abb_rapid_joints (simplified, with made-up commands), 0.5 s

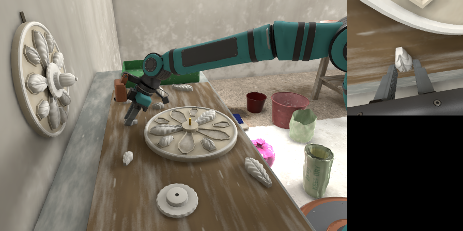R joints 23 19 88 28 49 -53, 897 -263 35, 53 16 -83, -28 96 0, 29. Camera 700 495 488, 3 -86 -50, -100 -2 -4
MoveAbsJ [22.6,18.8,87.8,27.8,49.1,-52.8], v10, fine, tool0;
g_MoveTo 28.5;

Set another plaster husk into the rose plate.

MoveAbsJ [22.0,15.0,90.1,22.5,46.4,-41.0], v50, fine, tool0;
g_MoveTo 18.5;
